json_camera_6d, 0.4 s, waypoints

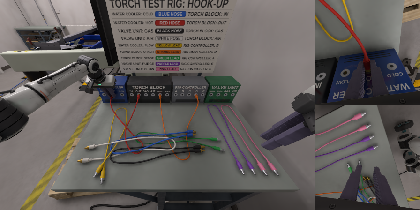R 334 108 348, -17 67 72, -51 56 -65, 27. L -277 -59 700, 0 40 92, -100 0 0, 14. Base. Head -2 41. Camera 490, 0 -76 -65
{"right": {"position": [0.334, 0.108, 0.348], "rotation": [0.842, 0.478, -0.249, -0.511, 0.562, -0.650], "gripper": 0.027}, "left": {"position": [-0.277, -0.059, 0.700], "rotation": [-0.005, 0.915, -0.403, -1.000, -0.004, 0.003], "gripper": 0.014}, "base": [0.000, 0.000, 0.000], "head": [-0.027, 0.710]}

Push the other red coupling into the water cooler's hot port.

{"right": {"position": [0.334, 0.108, 0.348], "rotation": [0.842, 0.478, -0.250, -0.511, 0.562, -0.650], "gripper": 0.027}, "left": {"position": [-0.277, -0.056, 0.701], "rotation": [-0.007, 0.912, -0.411, -1.000, -0.006, 0.004], "gripper": 0.000}, "base": [0.000, 0.000, 0.000], "head": [-0.027, 0.711]}
